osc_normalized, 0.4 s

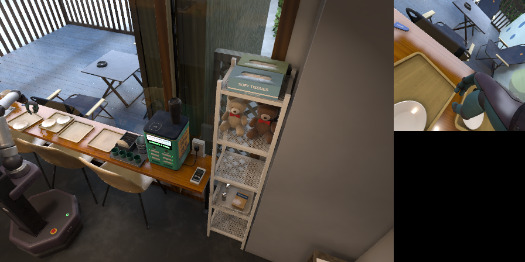R 539 336 101, -24 0 -97, 97 -2 -24, 22, tips 15 28 124, 24 65 126, 6 65 125, -10 40 66, -22 39 59. Base. Camera -526 -1589 1474, 68 27 -68, 37 -93 0

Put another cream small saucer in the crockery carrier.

[-0.227, 0.209, -0.145, -0.011, -0.112, -0.128, 0.54, 0.000, 0.000, 0.000, 0.000, 0.000, 0.000, 0.000, 0.000, 0.000, 0.000, 0.000, 0.000, 0.000, 0.000, 0.000, 0.000, 0.000, 0.000]
